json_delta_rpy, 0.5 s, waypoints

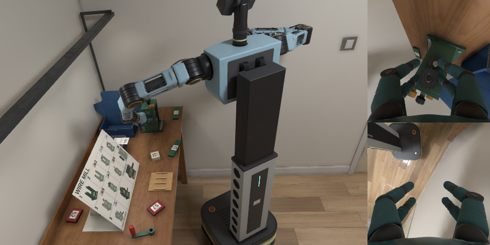R 329 -238 1141, 0 0 -100, 100 0 0, 55, tips 18 -35 131, 19 36 131, -19 35 131, -19 -36 131. L 440 377 941, 47 -59 -65, 43 80 -42, 32, tips 19 24 131, 19 -24 131, -19 -25 131, -19 26 131. Base. Camera -898 698 1897, 74 -31 -59, -44 -89 -8

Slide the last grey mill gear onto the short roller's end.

{"right": {"position": {"x": 0.0, "y": -0.1, "z": 0.0}, "grip": 0.50, "thumb": {"thumb_x": 0.0, "thumb_y": -0.2, "thumb_z": 0.0}, "index": {"index_x": 0.0, "index_y": 0.6, "index_z": -0.1}, "middle": {"middle_x": 0.0, "middle_y": -0.3, "middle_z": -0.1}, "ring": {"ring_x": 0.0, "ring_y": 0.3, "ring_z": 0.0}}, "left": {"position": {"x": 4.5, "y": -3.6, "z": 1.7}, "rotation": {"roll": 0.0, "pitch": -0.1, "yaw": 0.0}, "thumb": {"thumb_x": 0.0, "thumb_y": 0.3, "thumb_z": -0.3}, "index": {"index_x": 0.0, "index_y": 0.3, "index_z": 0.1}, "middle": {"middle_x": 0.0, "middle_y": 38.9, "middle_z": -19.0}, "ring": {"ring_x": 0.0, "ring_y": -39.0, "ring_z": -19.0}}}
